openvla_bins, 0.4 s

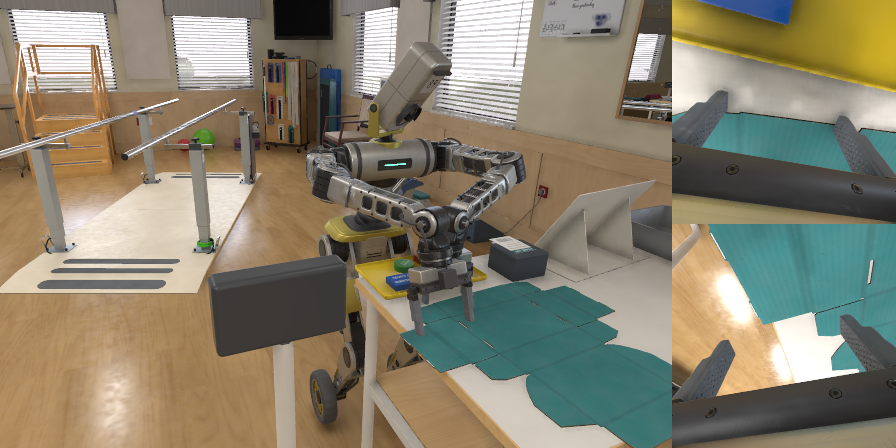R 224 202 932, 15 99 6, 92 -17 34, 110. L 285 184 1183, 0 94 35, 93 -13 35, 110. Base. Camera 1399, 1 -94 -35

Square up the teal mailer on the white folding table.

129 130 129 128 128 128 255 131 110 119 128 128 128 255 128 128 128
